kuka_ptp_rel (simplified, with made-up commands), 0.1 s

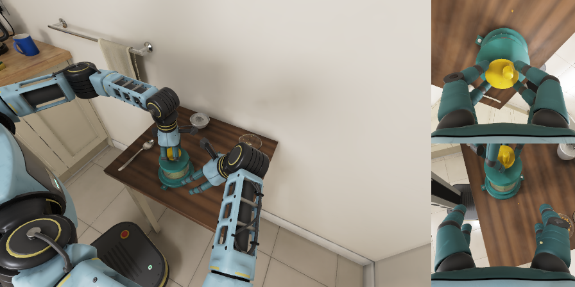R joints 68 78 -62 109 119 -79 28, 428 -245 162, 0 59 -81, 100 1 1, 112, tips 19 -66 131, 19 66 131, -19 66 131, -19 -66 131. L joints 90 -2 -86 78 -92 96 -55, 427 -90 123, 1 3 -100, -71 -71 -3, 35, tips 20 23 129, 19 -28 131, -19 -28 131, -19 24 130. Torso joints 631. Base. Camera 190 -484 679, 51 42 -75, 67 -74 3

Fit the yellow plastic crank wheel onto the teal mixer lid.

R: PTP_REL {A1 -0.01, A2 0.17, A3 0.02, A4 0.25, A5 0.03, A6 0.09, A7 0.06}
L: PTP_REL {A1 0.26, A2 0.10, A3 0.24, A4 0.35, A5 0.20, A6 0.27, A7 0.26}
L: GRIP(20.6)
